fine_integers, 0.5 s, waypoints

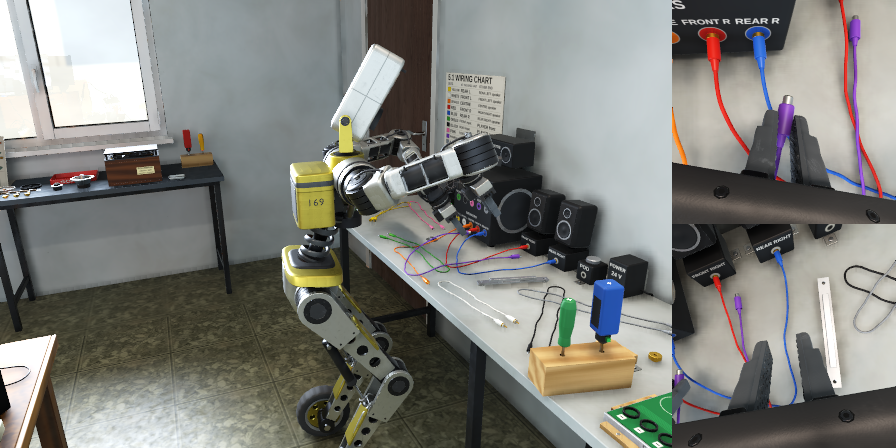R 455 -122 209, 57 -1 -82, -1 -100 0, 23. L 446 77 77, 57 -9 -82, -15 -99 0, 12. Base. Camera -253 -1503 698, 16 93 -33, 98 -18 -4
45534,-12186,20875,29959,-157,9308,2299,44577,7745,7732,29435,-2169,9332,1227,0,0,0

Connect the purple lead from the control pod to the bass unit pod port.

55458,-2469,6524,30006,95,9446,2299,42361,13420,12094,30268,1979,9529,0,0,5,-2
